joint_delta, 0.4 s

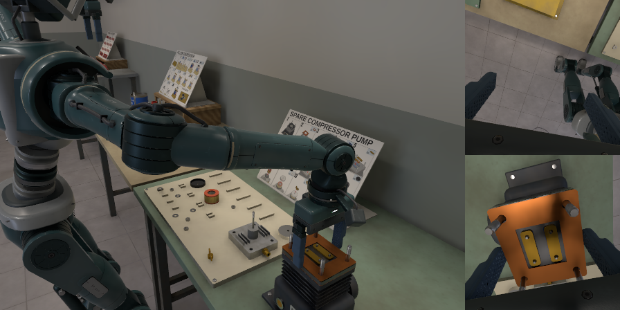R joints 84 87 -96 70 -86 79 -102, 359 -643 167, 0 0 -100, -100 10 0, 96. L joints 20 136 2 106 139 -100 12, 282 396 512, 0 0 -100, 0 -100 0, 110. Torso joints 438. Base. Camera -95 -960 605, 55 73 -40, 80 -60 0

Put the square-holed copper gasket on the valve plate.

R500500500501500500500514 B500500500
